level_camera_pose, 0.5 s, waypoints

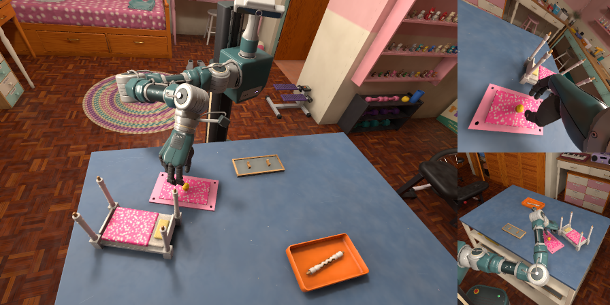R -69 518 382, 5 100 -2, -34 0 -94, 33, tips 15 23 124, 24 70 125, 6 71 125, -10 40 66, -21 39 59. Base. Camera 611, 9 72 68, 99 -13 0
R483629345505600498466500406033t500500500i500500500m500500500r500500500l500500500 B500500500

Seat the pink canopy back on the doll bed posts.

R484632346501600500466501406033r500500499l501499499
